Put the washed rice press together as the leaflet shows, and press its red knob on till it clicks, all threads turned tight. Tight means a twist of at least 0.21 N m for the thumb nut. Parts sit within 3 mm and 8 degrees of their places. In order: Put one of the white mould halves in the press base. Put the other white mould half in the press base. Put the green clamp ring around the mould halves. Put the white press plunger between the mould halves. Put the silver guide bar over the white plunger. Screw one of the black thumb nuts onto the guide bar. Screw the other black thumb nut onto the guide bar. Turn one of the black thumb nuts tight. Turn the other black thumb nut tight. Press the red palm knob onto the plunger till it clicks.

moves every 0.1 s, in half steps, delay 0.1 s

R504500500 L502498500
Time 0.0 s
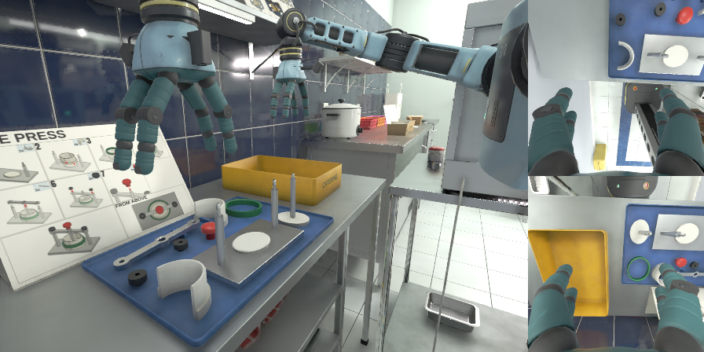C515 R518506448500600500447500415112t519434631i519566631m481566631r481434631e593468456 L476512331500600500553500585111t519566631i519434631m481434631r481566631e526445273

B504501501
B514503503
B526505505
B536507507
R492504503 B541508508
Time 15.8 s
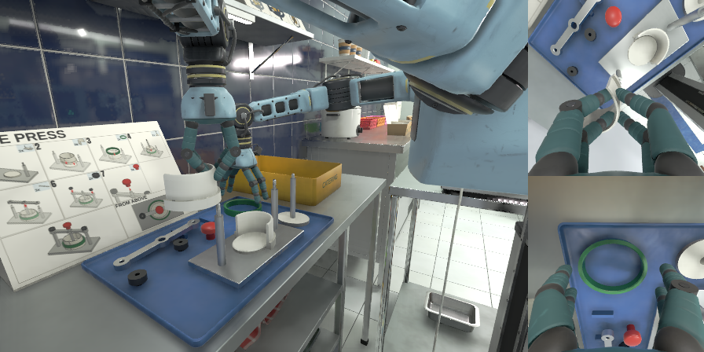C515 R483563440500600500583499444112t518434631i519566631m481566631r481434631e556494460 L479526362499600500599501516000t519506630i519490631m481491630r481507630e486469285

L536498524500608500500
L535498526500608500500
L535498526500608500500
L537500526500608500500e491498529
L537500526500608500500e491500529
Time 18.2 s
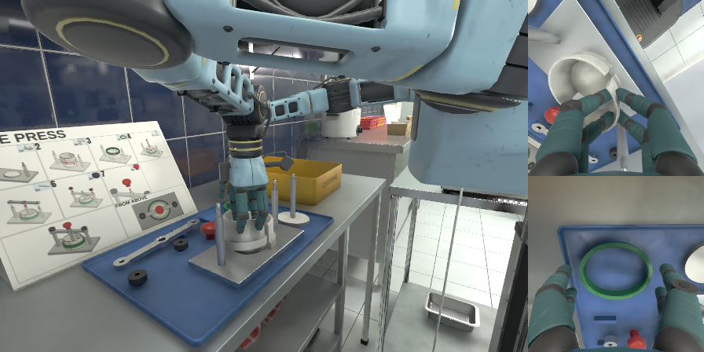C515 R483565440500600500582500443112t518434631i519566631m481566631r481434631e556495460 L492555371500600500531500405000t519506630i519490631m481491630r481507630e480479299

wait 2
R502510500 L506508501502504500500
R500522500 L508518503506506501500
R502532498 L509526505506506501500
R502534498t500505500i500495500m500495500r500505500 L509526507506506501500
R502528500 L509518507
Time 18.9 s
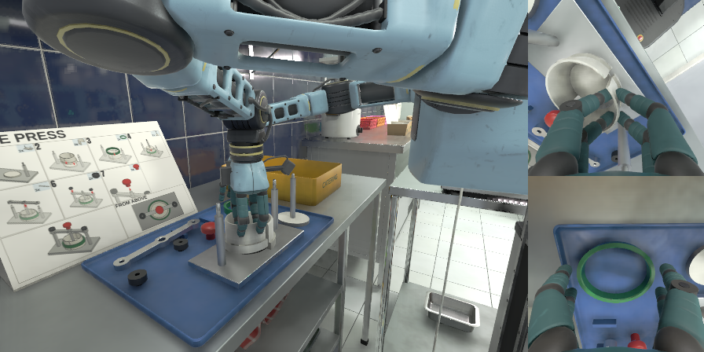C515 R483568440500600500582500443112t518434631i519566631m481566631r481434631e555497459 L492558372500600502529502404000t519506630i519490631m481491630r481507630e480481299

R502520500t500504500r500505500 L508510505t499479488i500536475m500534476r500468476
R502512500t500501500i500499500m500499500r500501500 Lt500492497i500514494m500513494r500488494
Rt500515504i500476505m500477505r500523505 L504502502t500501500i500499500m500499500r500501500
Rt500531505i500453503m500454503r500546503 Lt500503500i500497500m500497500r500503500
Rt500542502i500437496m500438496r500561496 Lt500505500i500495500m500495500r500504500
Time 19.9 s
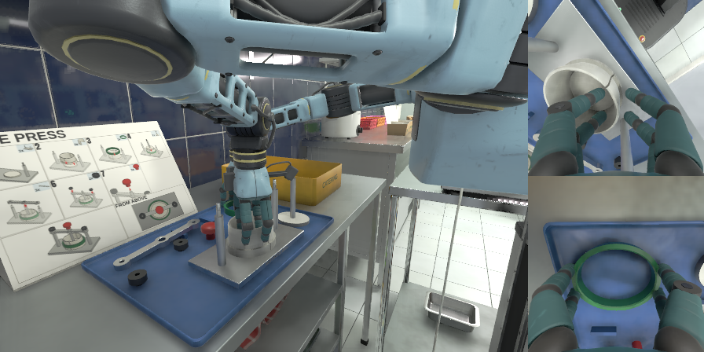C515 R483571440500600500582500443107t520439631i519562631m481560632r481440632e555498458 L494559373500600504527504404025t519520631i519478631m481479631r481520631e479482299

R505470494500496500500 L488390485498448498500
R507444475500480500500 L479382472498416496500
R511422451500462500500 L474390463498392496500
R516408427500444500500 L470420458498378496500
R518402413500432500500 L469450456498372496500e519484460
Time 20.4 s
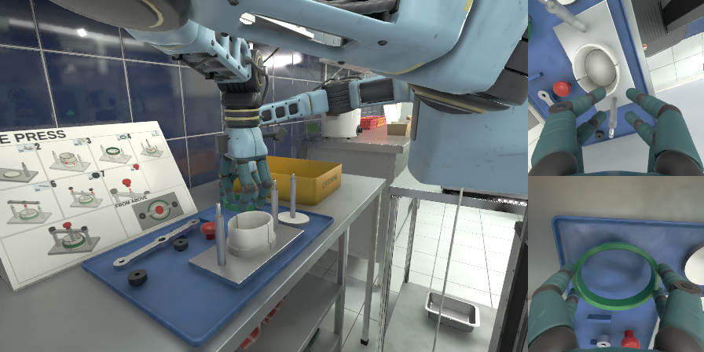C515 R483564437499600500587500451106t520440631i519562631m481560632r481441632e556495459 L490540370500600504562503422025t519521631i519479631m481479631r481521631e482474292

R519398405500426498500 L466474458498368496500e516492464
R519398403500422498500 L466490458498368496500e516496466
R519400400500420498500 L466496458496370498500
R520406396500418500500 L466498458496370498500
R523424388498412500500 L466502458498370498500
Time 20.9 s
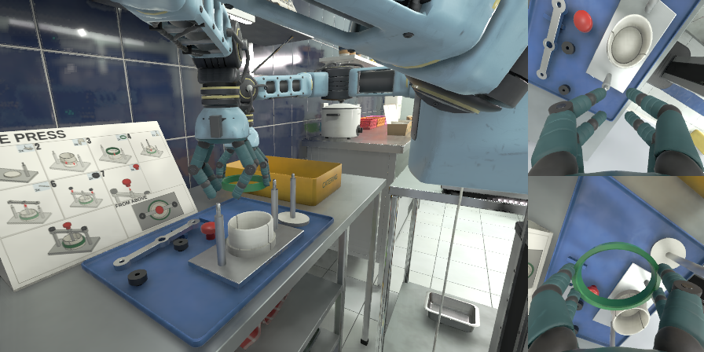C515 R486544418500600500600500499106t520440631i519562631m481560632r481441632e553486457 L483534361500600503600500502025t519521631i519479631m481479631r481521631e486472283

R525446382498404500500t498540501i501438495m501440495r501559495 L468508458498370498500
R526470374498400498500i501438495m501440495r501558495 L468522458498370500500e513512471
R526490376500400498500i501437495m501439495r501558495 L468534458496370500500e511512477
R522520394500416500500i502437495m502439495r502558495 L468546458498370500500e510518479
R517548419498434500500i502437495m502439495r502558495 L470550460498376500500e510518479
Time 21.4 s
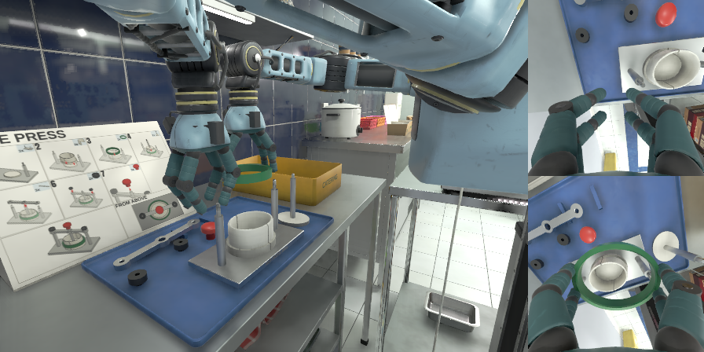C515 R490534394500600500579500561106t520440631i519562631m481560632r481441632e546481446 L476536352500600501559499581025t519521631i519479631m481479631r481521631e489475277

R511572453498460500500i502437495m502440495r502558495 L475546469498396500500
R508582479i502437495m502440495r502558495 L482534478498422500500
R507574493i502437495m502439495r502558495 L489520487498452502500
R504560498i502437495m502439495r502558495
R504536500i502437495m502439495r502558495
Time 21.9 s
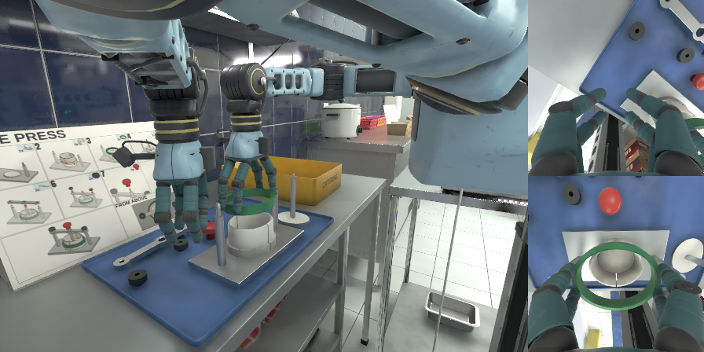C515 R492548384501600500557499582106t520440631i519562631m481560632r481441632e543489440 L470545346500600500492500600025t519521631i519479631m481479631r481521631e491478273

Ri502437495m502440495r502558495
Ri502437495m502440495r502558495 L504500500500500500500
Ri502437495m502439495r502558495
Rt497540501i502437495m502439495r502558495
Ri503437495m503439495r503558495 L502498500
R502500500500500502500i503437495m503440495r503558495
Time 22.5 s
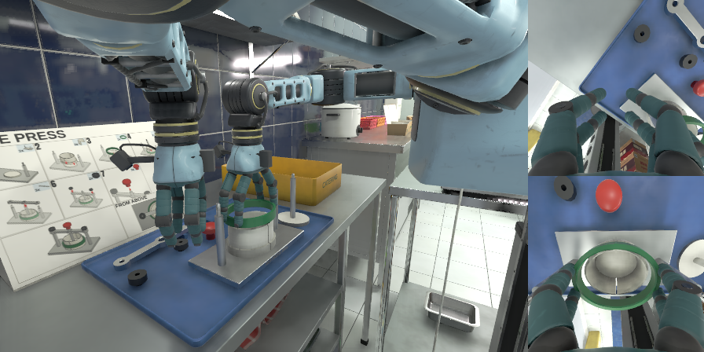C515 R492551384501600500557500582107t519440631i519562631m481561632r481441632e543490440 L470546346500600500491500600025t519521631i519479631m481479631r481521631e491478273

R504506500i503437495m503440495r503558495
R504510500i503437495m503440495r503558495
R504512500i503437495m503440495r503557495
R504512500i503437495m503440495r503557495
R504512500i503437495m503440495r503557495
R504510500i503437495m503440495r503557495
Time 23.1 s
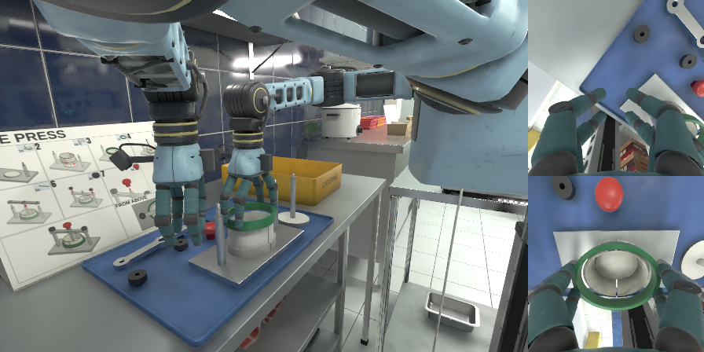C515 R492553383500600500557500582107t519440631i519562631m481561632r481441632e543491441 L470545346500600500491500600025t519521631i519479631m481479631r481521631e491478273

Ri503437495m503440495r503557495
R502502500i503437495m503440495r503557495
Ri503436495m503440495r503557495
R502500500i503436495m503440495r503557495
Ri503436495m503440495r503557495
R504502500i503436495m503440495r503557495
R504514500i503436495m503440495r503557495
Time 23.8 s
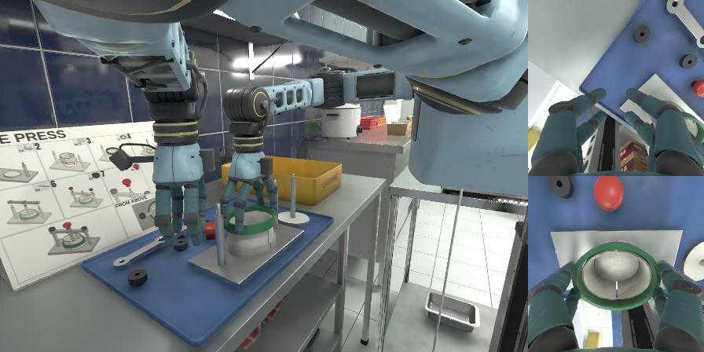C515 R492555383500600500557500582107t519440631i519562631m481561632r481441632e543491440 L470545346500600500491500600025t519521631i519479631m481479631r481521631e491478273

R504530500500498502500i503436495m503440495r503557495
R504542500i503436495m503440495r503557495
R502546500t498530503i503451501m503454501r503544501
R502536502t499510502i501484504m501484503r501515503
Rt500499500i500501500m500501500r500499500
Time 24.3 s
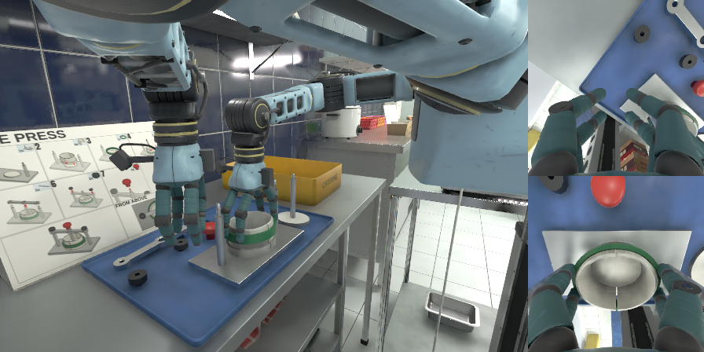C515 R492561383499600500557500582107t519439631i519562631m481561632r481440632e543494440 L470545346500600500491500600025t519521631i519479631m481479631r481521631e491478273

Rt500497500i500503500m500503500r500497500
Rr500497500
R504498500t500499501
R504494500
R504478500
R502458500
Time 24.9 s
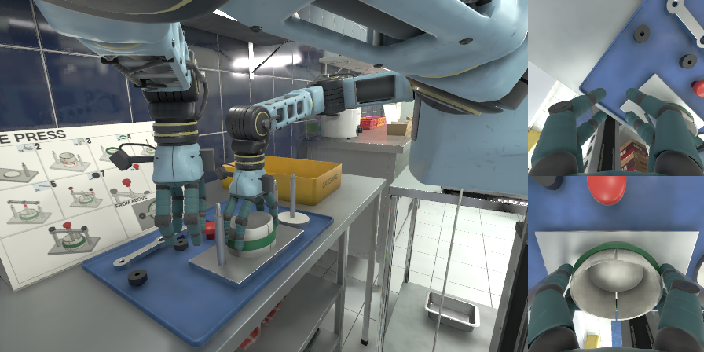C515 R492563383499600500556501583112t519435631i519566631m481565632r481436632e543495440 L470545346500600500491500600025t519521631i519479631m481479631r481521631e491478273

R502424500t500499500
R502394502t499504499i500494500m500495499r500505499 L506496503
R503372506500496498500t499511499i500488500m500489499r500511499 L511488513500504500500
R502370518500490498500 L521474527500508500500
R498406554500464498500t500511500i500489500m500489500r500511500 L538456553500514500500
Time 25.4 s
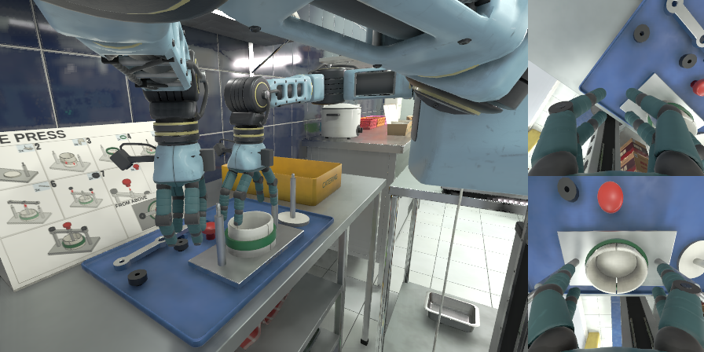C515 R492548384499600500556501583104t519440631i519561632m481559631r481441631e544488441 L471545346500600500491500600025t519521631i519479631m481479631r481521631e491478273

R493450596500438500500t500512500i500489500m500488500r500512500 L554444574500520500500
R490488628500418500500t500512500i500489500m500488500r500512500 L570448596500526500500
R488508642500412500500t500511500i500489500m500488500r500512500 L578460609500530500500e467454597
R488518646500408500500t500512500i500489500m500488500r500512500 L584476616500532500500
R486520643502408500500t500511500i500489500m500488500r500511500 L587488618502532500500
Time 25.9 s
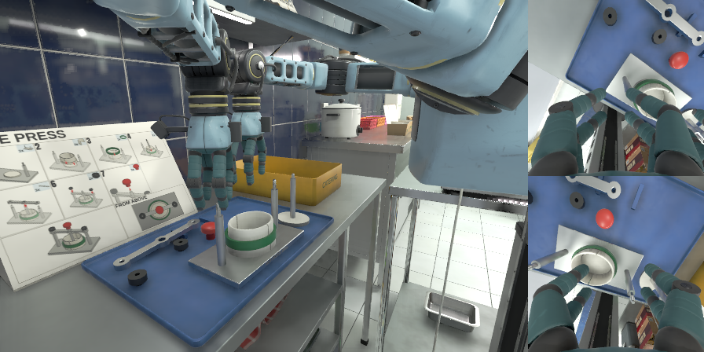C515 R490537402499600499519501598070t519458631i519544631m481543631r481458631e549484452 L481536361500600499505501600025t519521631i519479631m481479631r481521631e485472286

R486520643502406500500t500505500i500490500m500495500r500505500 L587496618502532498500
R488520644502406500500t500503500i500495500m500495500r500505500 L589498619502532498500
R488520644502406500500i500499500m500499500r500501500 L589500621502534498500e499486637
R488520644502406500500t500506499i500494499m500492499r500508499 L589500621502534498500e511490640
R488520642502408500500t500501500i500499500m500499500r500501500 L589500621502534500500
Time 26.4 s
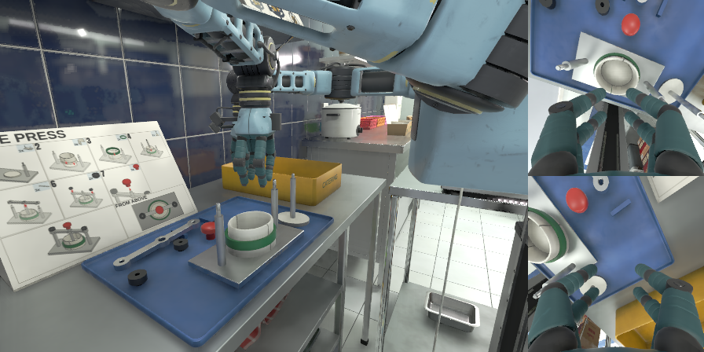C515 R487541431500600499455501589049t519468631i519533632m481532631r481468631e558487462 L498535385500600499528501596025t519521631i519479631m481479631r481521631e482466312

R489518634502412500500i500498500 L587502618502532500500
R490514610502428502500m500502500r500498500 L588506616504532498500
R493510582502446502500 L582510612504532498500
R497506548502468500500 L568510592504526498500
R500502522502484500500 L551508568502520500500
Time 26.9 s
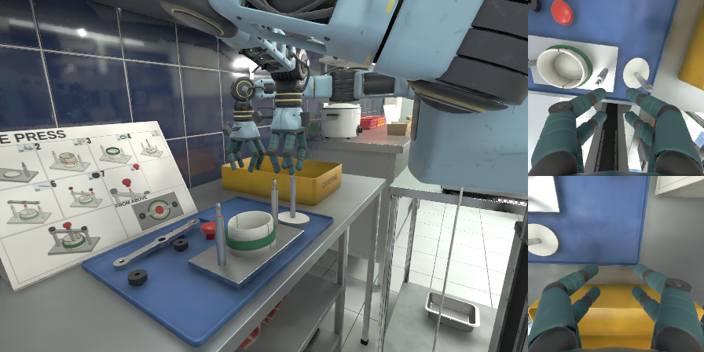C515 R485545458500600499413501549046t519469631i519531631m481531631r481469631e561489465 L517536411500600499551501586025t519521631i519479631m481479631r481521631e490467344

L530504540
hold
hold
hold
R500498496 L500500498
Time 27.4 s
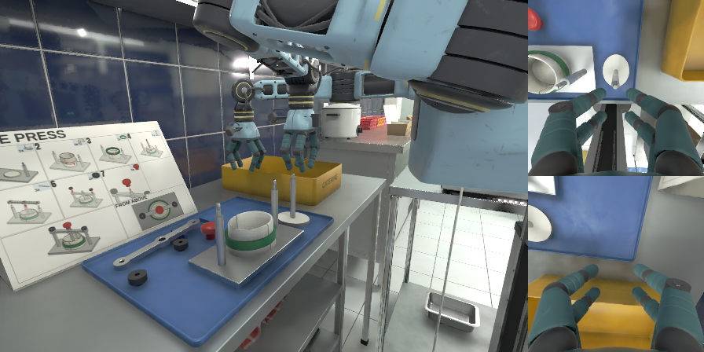C515 R485546460500600500411500545046t519469631i519531631m481531631r481469631e561489465 L522536418500600499557501582025t519521631i519479631m481479631r481521631e493469349

hold
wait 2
R501498494 L500500496
hold
hold
L500500496
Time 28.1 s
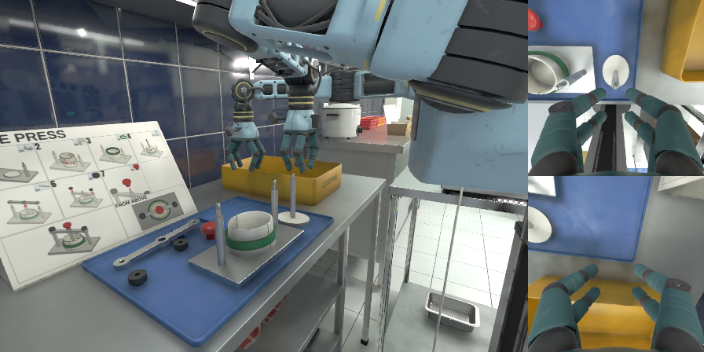C515 R485546459500600500411500545046t519469631i519531631m481531631r481469631e561489465 L522537418500600500557500582025t519521631i519479631m481479631r481521631e493469349

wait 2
L500520496
L500540496502502500500
L500558496
L500562496t500496500i500504500m500505500r500496500
L500550496
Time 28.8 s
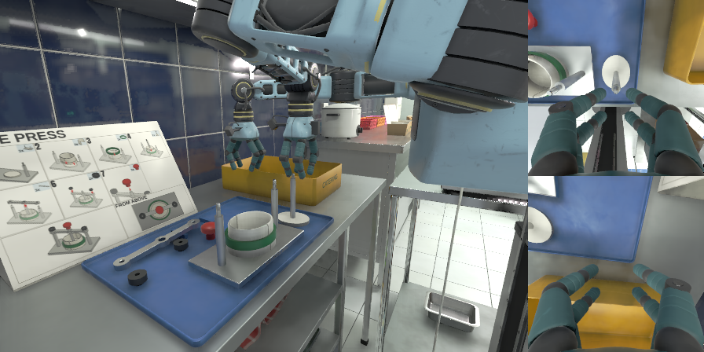C515 R485545459500600500411500545046t519469631i519531631m481531631r481469631e561489465 L522542418500600500557500582025t519521631i519479631m481479631r481521631e492471349

L502532496t500496500i500504500r500496500
Lt500496500i500504500m500505500r500496500
L502506498t500496500i500504500m500505500r500496500
Lt500496500i500504500r500496500
Lt500498500i500504500m500505500r500496500
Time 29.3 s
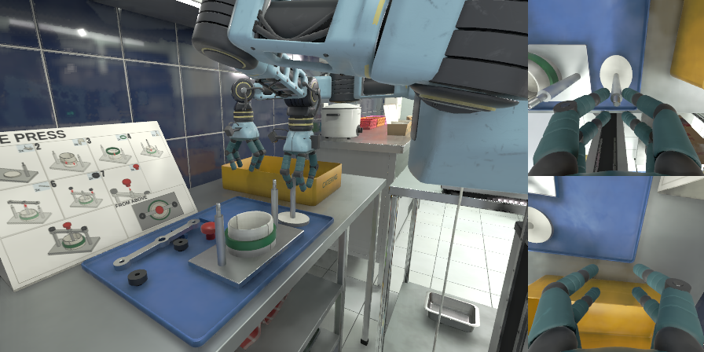C515 R485546459500600500411500545046t519469631i519531631m481531631r481469631e561488465 L522549418500600500557500582013t519515631i519485631m481485631r481515631e492474350

Lt500501500i500499500m500505500r500496500
Li500499500r500496500
Lm500505500r500496500
Lm500505500r500496500
L500498498r500496500
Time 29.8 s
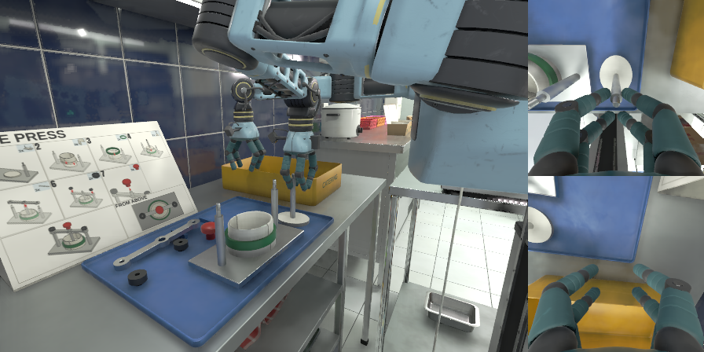C515 R484546459500600500411500545046t519469631i519531631m481531631r481469631e561489465 L522549418500600501557500582013t519515631i519485631m481492631r481510631e492474350

L500494498r500496500
L500480496t500488495i500518492m500517491r500484491
L500462496500498500500t500495500i500505500m500502500r500496500
L497432494500494500500t500498499i500504498m500506497r500494497e502464486
L495404489500488500500t500486494i500523489m500524486r500477487
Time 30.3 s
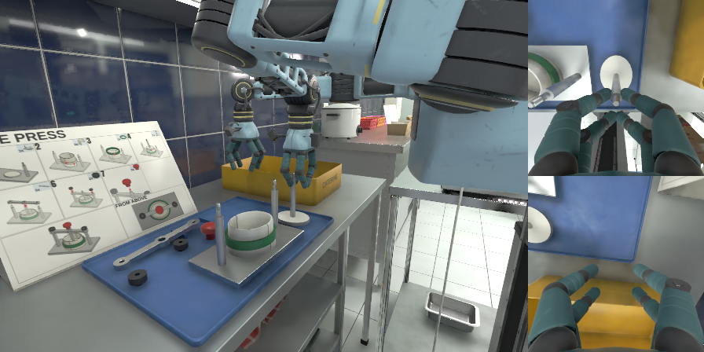C515 R484546459500600500411500545046t519469631i519531631m481531631r481469631e561489465 L522546418500600501557500582010t519513631i519486631m481494632r481507631e492472349

L492378485500482500500t500475484i500538473m500538469r500463470
L488366483500476500500t500471481i500542467m500542462r500459463
L483360476500468500500
L477366469500458500500t500473483i500542466r500459463
L467394456498438500500
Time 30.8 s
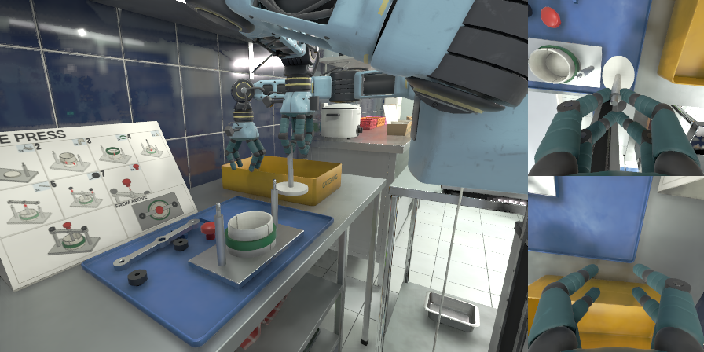C515 R485546459500600500411500545046t519469631i519531631m481531631r481469631e561489465 L519524415500600501546499589006t519511629i519488631m481496631r481505630e492462344

L454426443498418500500
L445460432498404500500e488468426
L440480427500398500500e487474420
L438494425500396500500e487482420
L440502427500394500500e489488422
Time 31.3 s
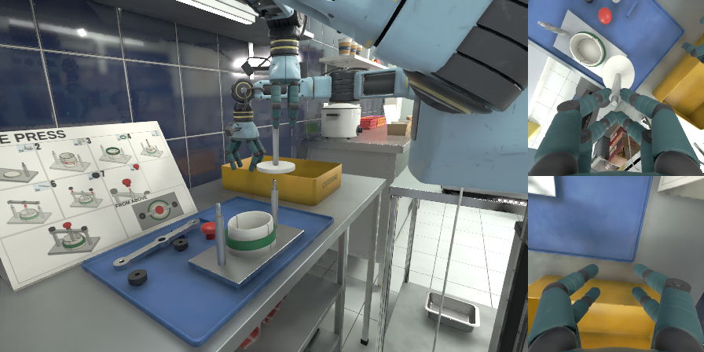C515 R484546459500600500411500545046t519469631i519531631m481531631r481469631e561489465 L510509405499600501493499600006t519511629i519488631m481496631r481505630e490454330

L442524427498396500500e488498426
L445552432498400500500e487508434
L454580443498416500500e483520450
L463594456498436500500e483526468
L477586471500460500500
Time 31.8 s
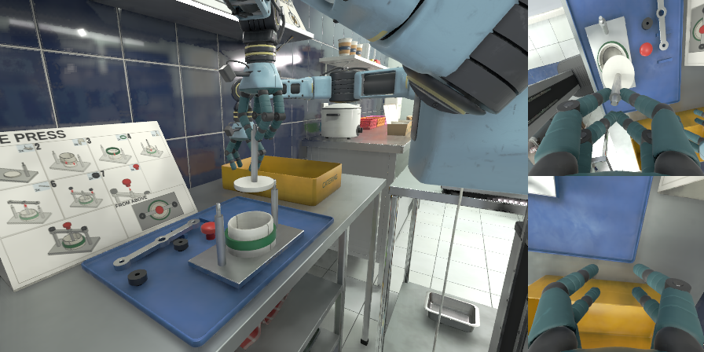C515 R484545459500600500411500545046t519469631i519531631m481531631r481469631e561489465 L498516391500600501430499571006t519511629i519488631m481496631r481505630e487454315

L490568483500478500500
L499540492
hold
hold
hold
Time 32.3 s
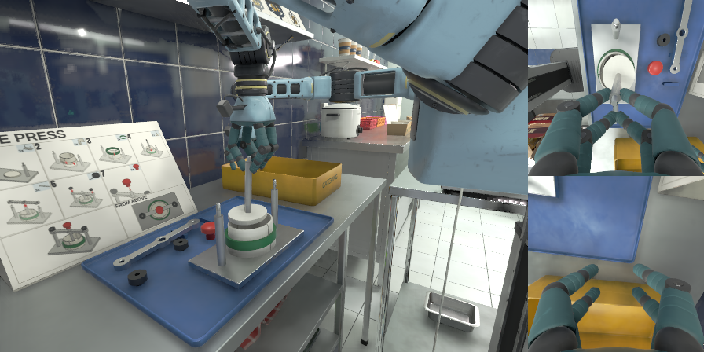C515 R484546459500600500411500545046t519469631i519531631m481531631r481469631e561489465 L495529387500600500418500557006t519511629i519488631m481496631r481505630e485458313

hold
hold
hold
L502496500
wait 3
Lt499474484i500542465
L502502500494494495500
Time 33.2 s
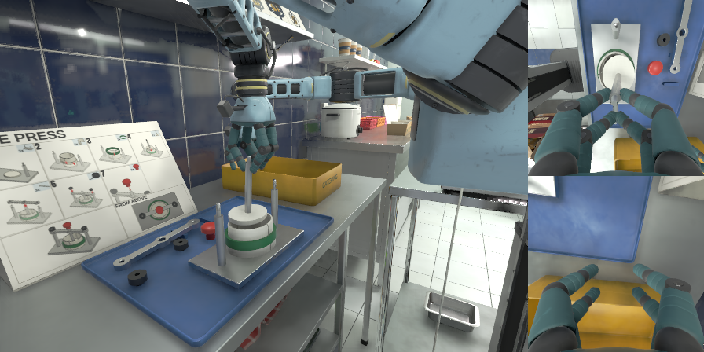C515 R484546459500600500411500545046t519469631i519531631m481531631r481469631e561489465 L495529387500600500418500557006t519511629i519488631m481496631r481505630e485458313

L502506502491490491500
L502510502
L500512502
L502514500498498498500
L502512498
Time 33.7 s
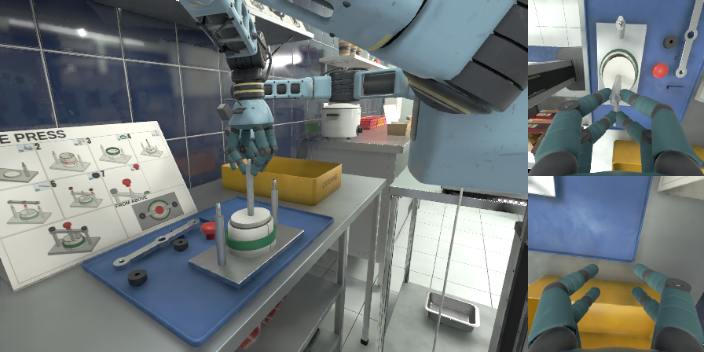C515 R484546459500600500411500545046t519469631i519531631m481531631r481469631e561489465 L495531388504600496416506553006t518511629i519488630m481496631r481505630e485459316

L502508498
hold
hold
hold
L502510498
L502522498
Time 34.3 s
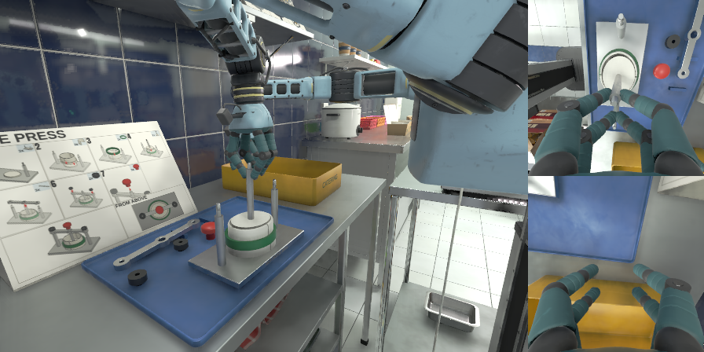C515 R484546459500600500411500545046t519469631i519531631m481531631r481469631e561489465 L495533388505600496415506553006t518511629i519488630m481496631r481505630e484460316

L502534498
L502540498
L502540498
L502538498t501480490i500535476m500534474r500466475
L502526498t500493497i500514494m500513493r500487493
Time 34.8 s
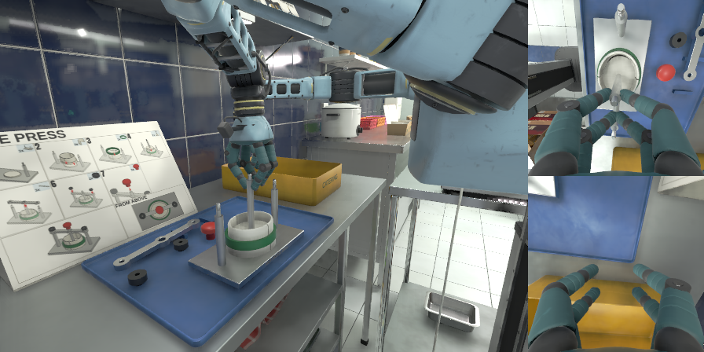C515 R484546459500600500411500545046t519469631i519531631m481531631r481469631e561489465 L495540388505600496416506553006t518511629i519488630m481496631r481505630e483462317

Lt500501500i500499500m500499500r500501500
L502504498t500503500i500497500m500497500r500503500
Lt500504500i500495500m500495500r500505500
L502500498500500498500t500513501i500487500m500483500r500516500
L500494498t500514501i500490500
